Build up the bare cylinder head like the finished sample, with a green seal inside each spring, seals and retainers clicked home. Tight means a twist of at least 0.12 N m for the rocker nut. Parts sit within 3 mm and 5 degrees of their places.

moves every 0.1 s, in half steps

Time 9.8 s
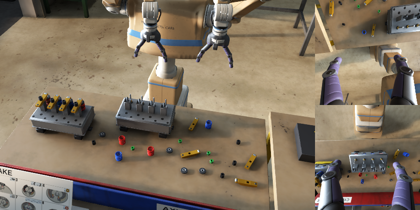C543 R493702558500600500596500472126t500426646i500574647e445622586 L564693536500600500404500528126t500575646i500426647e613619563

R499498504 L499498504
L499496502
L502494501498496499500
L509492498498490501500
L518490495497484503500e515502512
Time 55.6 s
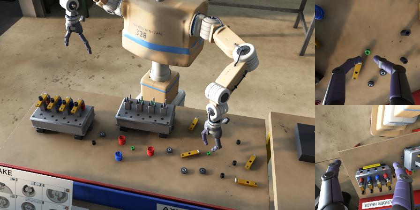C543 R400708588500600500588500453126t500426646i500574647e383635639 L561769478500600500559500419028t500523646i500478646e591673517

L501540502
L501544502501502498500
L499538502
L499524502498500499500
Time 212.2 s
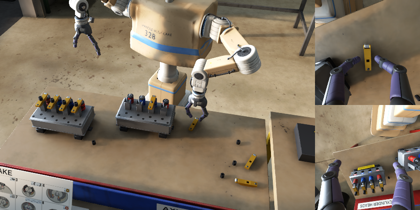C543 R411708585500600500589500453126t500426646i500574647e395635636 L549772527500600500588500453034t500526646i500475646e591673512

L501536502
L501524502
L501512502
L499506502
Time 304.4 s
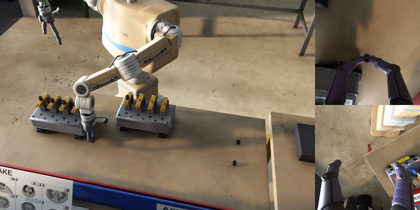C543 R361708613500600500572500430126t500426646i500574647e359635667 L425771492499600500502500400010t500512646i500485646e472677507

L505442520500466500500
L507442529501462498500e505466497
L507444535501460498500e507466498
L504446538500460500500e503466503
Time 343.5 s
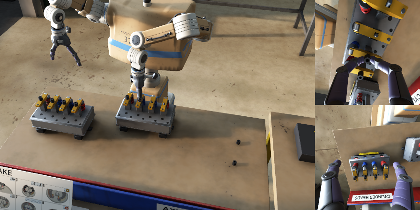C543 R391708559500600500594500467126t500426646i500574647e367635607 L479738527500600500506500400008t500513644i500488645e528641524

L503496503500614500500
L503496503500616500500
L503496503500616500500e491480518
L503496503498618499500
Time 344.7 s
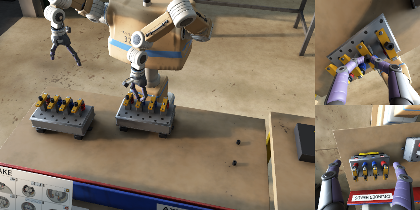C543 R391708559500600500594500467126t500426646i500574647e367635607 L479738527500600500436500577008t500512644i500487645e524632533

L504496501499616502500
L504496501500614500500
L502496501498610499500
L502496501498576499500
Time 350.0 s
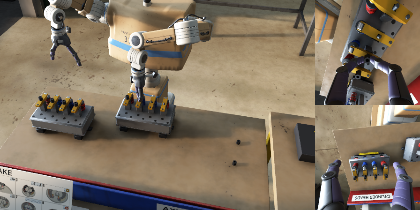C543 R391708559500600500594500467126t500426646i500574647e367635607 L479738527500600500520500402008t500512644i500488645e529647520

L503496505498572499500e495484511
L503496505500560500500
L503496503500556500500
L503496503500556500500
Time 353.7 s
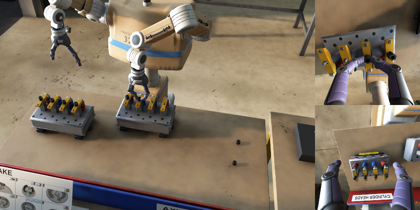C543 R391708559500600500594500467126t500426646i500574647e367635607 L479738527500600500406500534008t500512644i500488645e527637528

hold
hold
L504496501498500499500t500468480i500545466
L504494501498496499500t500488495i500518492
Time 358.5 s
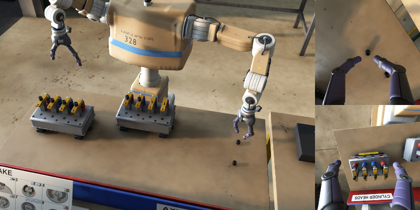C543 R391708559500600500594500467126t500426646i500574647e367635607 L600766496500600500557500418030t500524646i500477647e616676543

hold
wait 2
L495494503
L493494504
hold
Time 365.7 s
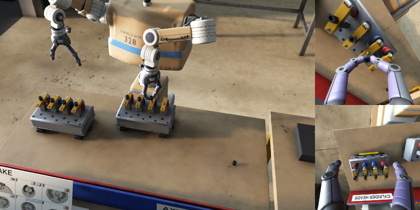C543 R391708559500600500594500467126t500426646i500574647e367635607 L494733523500600499579500562010t500513646i500486646e545644518

hold
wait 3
L503500503
L503504505
L503510505
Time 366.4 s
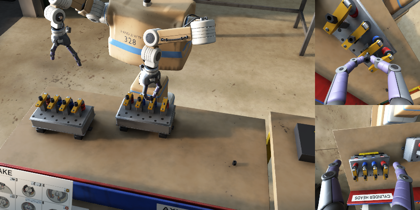C543 R391708559500600500594500467126t500426646i500574647e367635607 L494733523500600499579500562010t500513646i500486646e545644517

L501514504
L501512502
L502510501
hold
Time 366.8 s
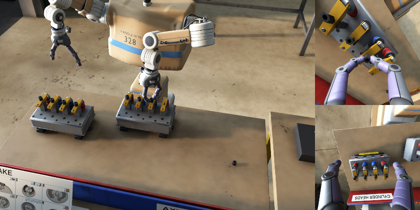C543 R391708559500600500594500467126t500426646i500574647e367635607 L494737524500600500579500562010t500513646i500486646e544646517

hold
hold
L502498501500518500500t500474486i500535479
L502498501500542500500t500462473i500550458
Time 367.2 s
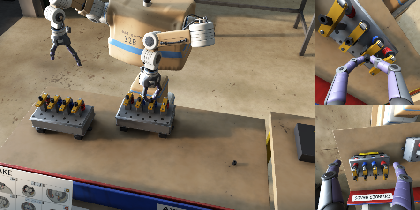C543 R391708559500600500594500467126t500426646i500574647e367635607 L494737524500600500584500555009t500513645i500487646e544646516

L502498501500574500500t500459468i500553450
L502498501500600500500e498486508
L502496501500614500500
L502496501500618500500
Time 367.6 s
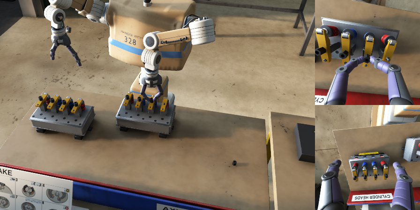C543 R391708559500600500594500467126t500426646i500574647e367635607 L494737523500600500599500487008t500512645i500487646e544644518

L502496501500618500500
L502496501500618500500e495484509
L501496502500614500500
L501496502498614499500
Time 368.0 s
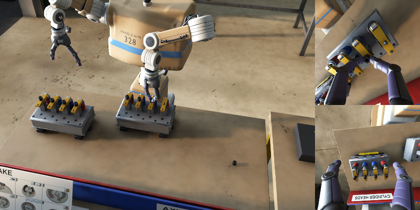C543 R391708559500600500594500467126t500426646i500574647e367635607 L494737523500600500556500417008t500512645i500487646e543642519

L501496502498616499500
L501496502500614500500e493486511
L501496502500616500500
L501496502498614499500
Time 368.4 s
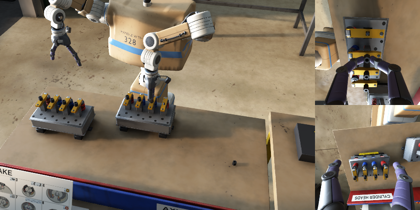C543 R391708559500600500594500467126t500426646i500574647e367635607 L494737523500600500475500403008t500512645i500487646e542639521

L503496503498616499500
L504496501500614500500e493486511
L504496501500614500500
L504496501499614502500
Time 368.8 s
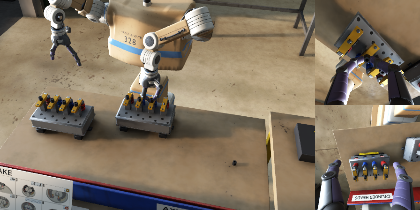C543 R391708559500600500594500467126t500426646i500574647e367635607 L494737523500600500412500453008t500512645i500487646e541636523

L504496501499616502500
L504496501500616500500e492486512
L504496501498614499500
L504496501498618499500
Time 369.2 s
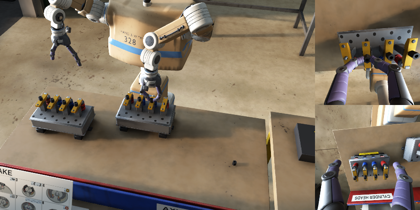C543 R391708559500600500594500467126t500426646i500574647e367635607 L494737524500600500406501534008t500512645i500487646e539634525

L504496501499616502500e495488511
L504496501500616500500
L504496501500614500500e500500500
L504496501500614500500
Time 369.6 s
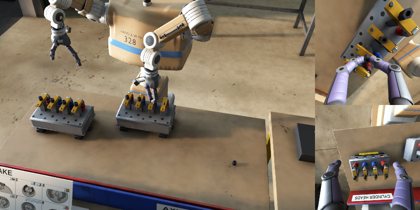C543 R391708559500600500594500467126t500426646i500574647e367635607 L494737524500600500463501593008t500512645i500487646e538632527

L502496499502618501500
L502496501500608500500
L502496501499574502500
L502496501499540502500
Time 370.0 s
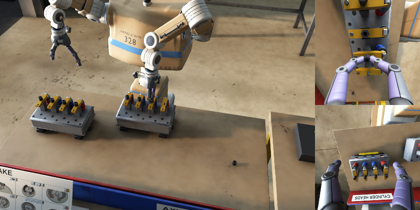C543 R391708559500600500594500467126t500426646i500574647e367635607 L494737524500600500526500596008t500512645i500487646e538631528

hold
hold
hold
Lt500477488i500534480
L502496501500494500500t500501500i500501500
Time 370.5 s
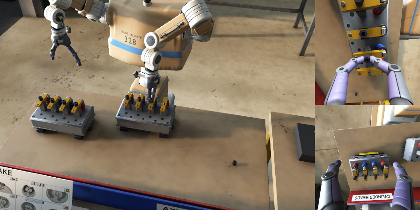C543 R391708559500600500594500467126t500426646i500574647e367635607 L494737524500600499529501596009t500512645i500487646e538631528

L502496501500486500500t500502500i500498500
L502498501500474500500t500503500i500496500
L501498502500442500500t500503500i500496500
L501498502500410500500t500502499
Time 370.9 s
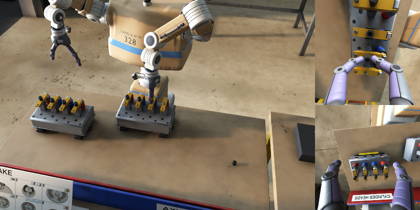C543 R391708559500600500594500467126t500426646i500574647e367635607 L494737524500600499499501600018t500517645i500482646e539632527

L502498501500392500500e503510490
L502498501500390500500t500501500
L504498501500392500500t500501501i500499500
L503498503499390502500t500502501
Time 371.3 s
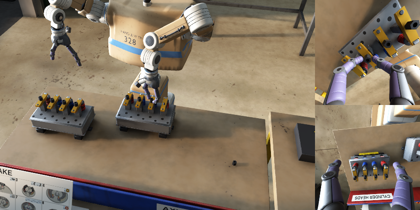C543 R391708559500600500594500467126t500426646i500574647e367635607 L494737523500600500428500569021t500518645i500481646e540634525

L501498502499390502500t500502501i500499500e505512491
L502498501500390500500i500499500
L502498501500390500500
L502498501500390500500t500501500
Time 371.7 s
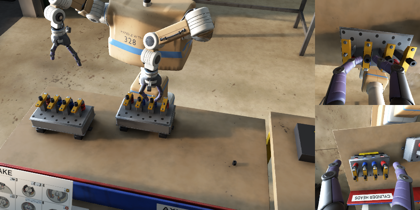C543 R391708559500600500594500467126t500426646i500574647e367635607 L494737523500600500400500497023t500520646i500480646e541637523

L502498501500390500500e502510492
L504498501500392500500
L504498501500390500500
L503498503500390500500
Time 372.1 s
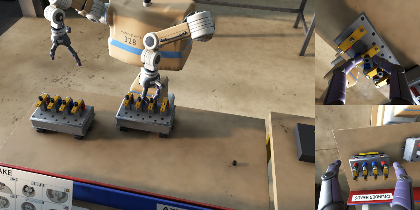C543 R391708559500600500594500467126t500426646i500574647e367635607 L494737523500600500425500434024t500521646i500480646e542639521

L503498503500390500500e502510492
L504498501500390500500
L501498502500390500500
L501498502500390500500
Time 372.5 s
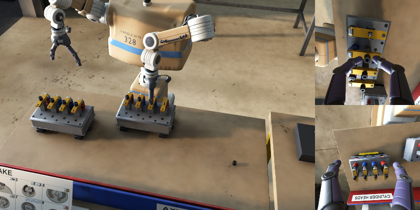C543 R391708559500600500594500467126t500426646i500574647e367635607 L494737523500600500506500400024t500521646i500480646e543642519

L502496501500390500500e502510494
L504498501500390500500
L503498503500388500500
L503498503500390500500
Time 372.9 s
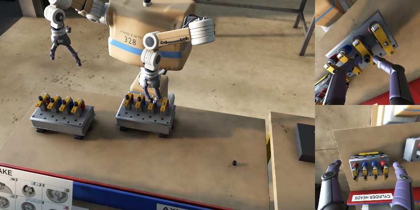C543 R391708559500600500594500467126t500426646i500574647e367635607 L494737523500600500575500434024t500521646i500480646e543644518

L503498503500392500500e502510494
L503498503500390500500
L501498502500390500500
L501498502500398500500
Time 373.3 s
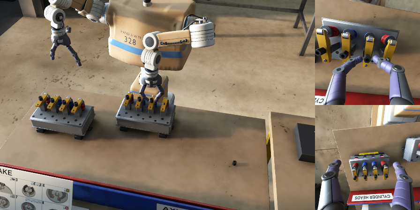C543 R391708559500600500594500467126t500426646i500574647e367635607 L494737524500600500600500507024t500521646i500480646e544647516

L502498501500434500500
hold
hold
hold
Lt500495500i500504500
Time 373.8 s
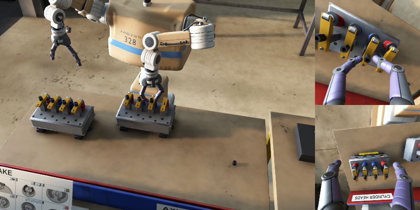C543 R391708559500600500594500467126t500426646i500574647e367635607 L494737523500600500597500526024t500521646i500480646e544648516

hold
Lt500495500i500504500
Lt500495500i500505500
Lt500495500
Lt500499500i500501500
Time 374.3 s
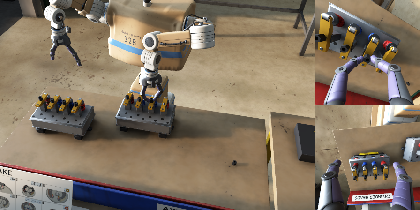C543 R391708559500600500594500467126t500426646i500574647e367635607 L494737523500600500597500526013t500514647i500485647e544648516

Lt500483492i500524488
Lt500468479i500545468
Lt500458467i500554449
Lt500460468i500553450
L501496502498510501500t500460469
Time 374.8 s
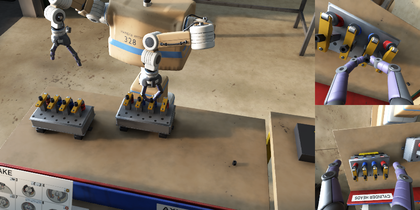C543 R391708559500600500594500467126t500426646i500574647e367635607 L494737523500600500597500525008t500512645i500487646e544648516

L501496502498528501500e499490504
L501496502500556500500
L502496501501588498500
L502496501501608498500
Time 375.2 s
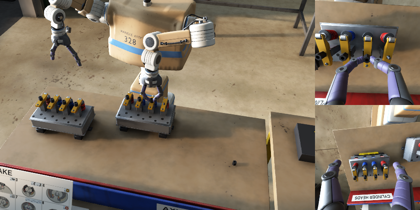C543 R391708559500600500594500467126t500426646i500574647e367635607 L494737523500600500597500477008t500511645i500487646e544647516

L501496502500616500500e495486509
L501496502500614500500
L501496502500616500500
L501496502500614500500
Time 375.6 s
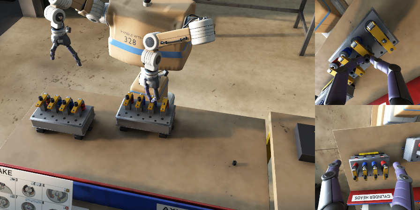C543 R391708559500600500594500467126t500426646i500574647e367635607 L494737523500600500558500418008t500511645i500487646e543644518

L501496502498616499500e495484509
L503496503498618499500
L503496503498618499500
L504496501500616500500e495486509
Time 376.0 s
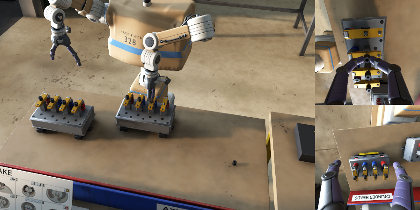C543 R391708559500600500594500467126t500426646i500574647e367635607 L494737523500600500468500405008t500512645i500487646e543641519

L504496501500618500500
L504496501500616500500
L504496501498612499500
L504496501498614499500e495486509
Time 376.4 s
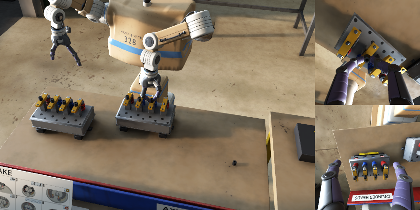C543 R391708559500600500594500467126t500426646i500574647e367635607 L494737523500600500408500461008t500511645i500487646e541639521

L504496501500614500500
L504496501500614500500e495484511
L504496501499616502500
L504496501499616502500
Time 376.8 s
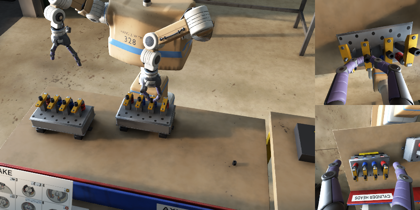C543 R391708559500600500594500467126t500426646i500574647e367635607 L494737524500600500409500542008t500512645i500487646e540636523

L504496499500618500500
L502496499500614500500e492486512
L502496499500614500500
L502496501499616502500
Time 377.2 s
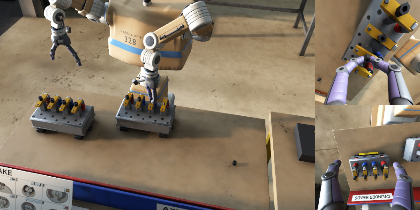C543 R391708559500600500594500467126t500426646i500574647e367635607 L494738524501600500471500596008t500512645i500487646e539633526

L502496499499616502500
L502496501500594500500
L502496501500558500500
L502496501500526500500
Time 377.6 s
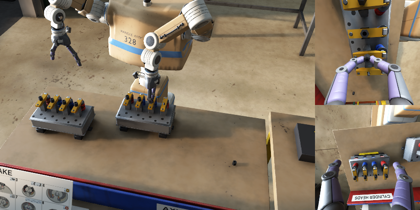C543 R391708559500600500594500467126t500426646i500574647e367635607 L494738524500600500527500596008t500512645i500487646e538632527

hold
hold
hold
L500496500500496500500t500478488i500534480
L500496500500494500500t500499500i500501500
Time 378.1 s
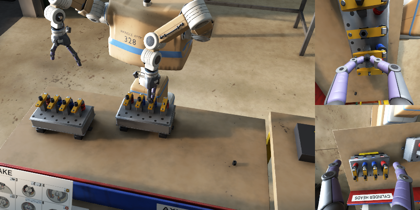C543 R391708559500600500594500467126t500426646i500574647e367635607 L494738524500600500528500596009t500512645i500487646e538632527

L502496501499488502500t500502500i500498500e499498502
L502496501499474502500t500503500i500496500
L501498502500442500500t500503499i500496500
L501498502502410501500
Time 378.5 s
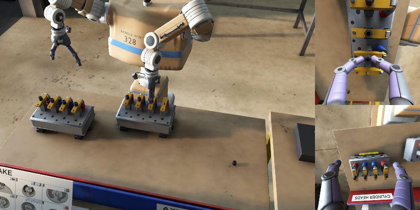C543 R391708559500600500594500467126t500426646i500574647e367635607 L494737523500600499507501600017t500517645i500483646e538632527

L501498502502392501500
L504498501500390500500t500501500e505512491
L504498501500390500500t500502501i500499500
L501498502500392500500t500502501
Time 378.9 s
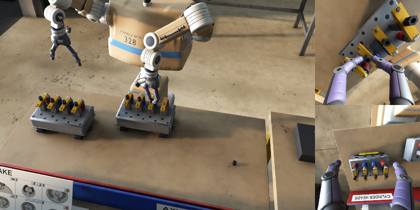C543 R391708559500600500594500467126t500426646i500574647e367635607 L494737523500600500434500575020t500518645i500481646e540634525

L502498501500392500500t500502501i500499500
L502498501498390499500e500510492
L502498501500390500500t500501500
L502498501500390500500t500501500
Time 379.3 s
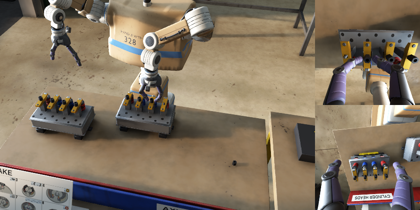C543 R391708559500600500594500467126t500426646i500574647e367635607 L494737523500600500400500505023t500520646i500480646e541637523

L504498501500392500500
L503498503500390500500e502510492
L504498501500390500500
L504498501500388500500
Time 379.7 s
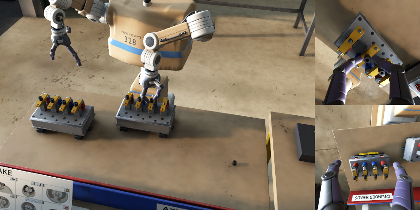C543 R391708559500600500594500467126t500426646i500574647e367635607 L494737523500600500426500432024t500521646i500480646e542639521

L501498502500390500500
L502498501500392500500e500510494
L504498501500390500500
L504498501500390500500
